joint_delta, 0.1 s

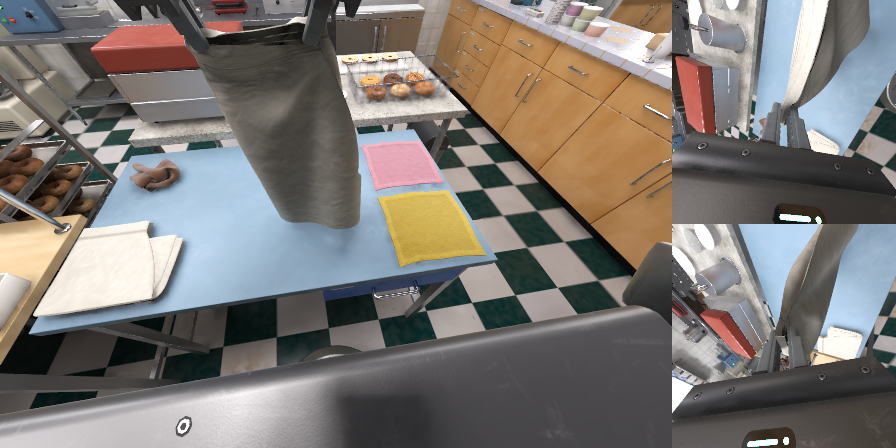R joints 143 17 -97 100 -68 20 89, 521 -35 1354, 52 28 -81, -84 0 -54, 12. L joints 152 17 -110 104 -70 25 -94, 519 114 1354, 55 -5 -83, -84 0 -55, 10. Torso joints 759. Base. Head -9 54. Camera 122 -11 1445, 58 -9 -81, -15 -99 0

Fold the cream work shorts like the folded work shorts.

R501499500499499500500496 L500500500500500501500495 B500500500 E501500
